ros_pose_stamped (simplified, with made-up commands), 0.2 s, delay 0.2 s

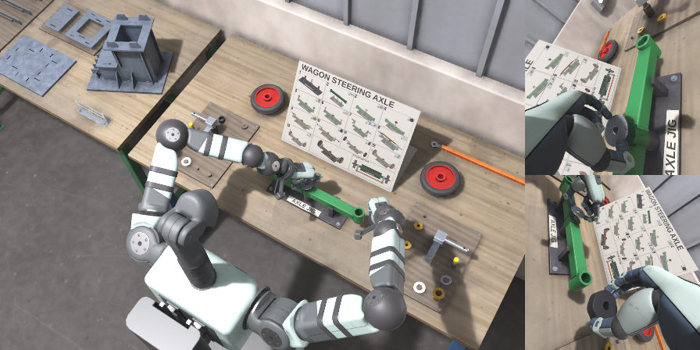R 492 -250 160, 1 1 -100, 77 64 1, 38, tips 12 13 105, 20 63 106, 5 64 106, -9 35 49. L 520 -2 96, 5 -2 -100, -77 64 -5, 21, tips 13 -16 91, 14 -62 91, 5 -37 57, -8 -35 51. Base. Camera -228 -553 1743, 37 36 -86, 55 -83 -11
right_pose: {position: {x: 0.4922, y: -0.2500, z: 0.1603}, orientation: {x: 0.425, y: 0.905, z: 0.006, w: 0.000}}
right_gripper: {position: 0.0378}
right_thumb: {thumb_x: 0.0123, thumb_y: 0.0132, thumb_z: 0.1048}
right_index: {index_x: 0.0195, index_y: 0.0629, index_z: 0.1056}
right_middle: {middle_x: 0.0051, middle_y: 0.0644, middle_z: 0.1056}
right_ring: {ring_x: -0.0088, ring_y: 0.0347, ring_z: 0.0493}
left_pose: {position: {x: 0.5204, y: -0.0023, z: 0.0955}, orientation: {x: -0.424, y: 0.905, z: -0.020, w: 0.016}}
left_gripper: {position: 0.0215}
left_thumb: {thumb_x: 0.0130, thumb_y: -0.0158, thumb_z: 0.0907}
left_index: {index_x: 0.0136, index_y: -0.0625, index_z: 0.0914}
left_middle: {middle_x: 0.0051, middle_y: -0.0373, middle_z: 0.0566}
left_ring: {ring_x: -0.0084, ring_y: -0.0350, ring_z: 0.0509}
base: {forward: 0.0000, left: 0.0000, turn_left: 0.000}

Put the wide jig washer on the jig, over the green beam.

right_pose: {position: {x: 0.4923, y: -0.2499, z: 0.1603}, orientation: {x: 0.425, y: 0.905, z: 0.006, w: 0.000}}
right_gripper: {position: 0.0227}
right_thumb: {thumb_x: 0.0126, thumb_y: 0.0195, thumb_z: 0.1043}
right_index: {index_x: 0.0191, index_y: 0.0597, index_z: 0.1052}
right_middle: {middle_x: 0.0052, middle_y: 0.0614, middle_z: 0.1043}
right_ring: {ring_x: -0.0088, ring_y: 0.0348, ring_z: 0.0492}
left_pose: {position: {x: 0.5241, y: -0.0026, z: 0.0908}, orientation: {x: -0.424, y: 0.905, z: -0.020, w: 0.016}}
left_gripper: {position: 0.0176}
left_thumb: {thumb_x: 0.0138, thumb_y: -0.0177, thumb_z: 0.0895}
left_index: {index_x: 0.0139, index_y: -0.0593, index_z: 0.0904}
left_middle: {middle_x: 0.0051, middle_y: -0.0373, middle_z: 0.0567}
left_ring: {ring_x: -0.0084, ring_y: -0.0350, ring_z: 0.0510}
base: {forward: -0.0001, left: 0.0000, turn_left: 0.000}
